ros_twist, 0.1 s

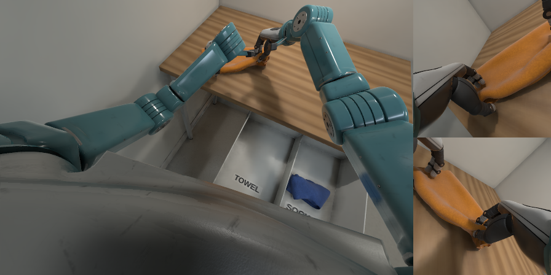R 726 -33 895, 10 7 -99, 82 56 12, 4, tips 18 37 125, 27 54 126, 5 57 125. L 637 140 879, 14 10 -99, -79 -58 -17, 56, tips 15 -11 124, 21 -82 125, 4 -82 125. Base. Camera 147 18 1284, 39 12 -91, 30 -96 0

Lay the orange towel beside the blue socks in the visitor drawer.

right_twist: {linear: {x: 0.000, y: 0.000, z: 0.000}, angular: {x: 0.00, y: 0.00, z: 0.00}}
right_gripper: {position: 0.000}
right_thumb: {thumb_x: 0.000, thumb_y: 0.000, thumb_z: 0.000}
right_index: {index_x: 0.000, index_y: 0.000, index_z: 0.000}
right_middle: {middle_x: 0.000, middle_y: 0.000, middle_z: 0.000}
left_twist: {linear: {x: 0.000, y: 0.001, z: -0.025}, angular: {x: 0.04, y: 0.01, z: 0.00}}
left_gripper: {position: 0.056}
left_thumb: {thumb_x: 0.000, thumb_y: 0.000, thumb_z: 0.000}
left_index: {index_x: 0.000, index_y: 0.000, index_z: 0.000}
left_middle: {middle_x: 0.000, middle_y: 0.000, middle_z: 0.000}
cmd_vel: {linear: {x: 0.000, y: 0.000}, angular: {z: 0.00}}
